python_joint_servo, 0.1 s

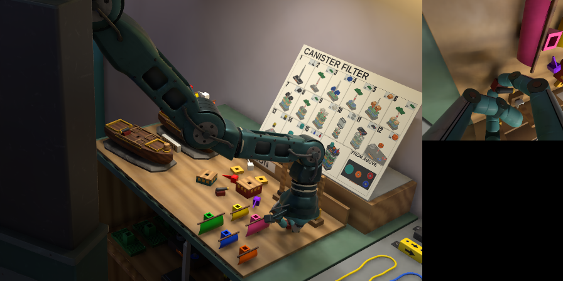R joints 54 33 46 -15 -82 -78, 385 -362 835, 37 18 -91, 81 40 42, 27, tips 0 29 106, 16 9 151, -15 9 151. Torso joints 791. Base. Camera -795 -590 1705, 82 32 -48, 39 -92 6
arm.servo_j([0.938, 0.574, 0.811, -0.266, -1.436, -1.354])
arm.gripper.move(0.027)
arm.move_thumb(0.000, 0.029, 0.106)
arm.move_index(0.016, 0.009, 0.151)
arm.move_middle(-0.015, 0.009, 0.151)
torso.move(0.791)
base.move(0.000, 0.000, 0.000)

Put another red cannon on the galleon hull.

arm.servo_j([0.879, 0.456, 1.132, -0.255, -1.607, -1.275])
arm.gripper.move(0.012)
arm.move_index(0.011, 0.007, 0.149)
arm.move_middle(-0.010, 0.006, 0.149)
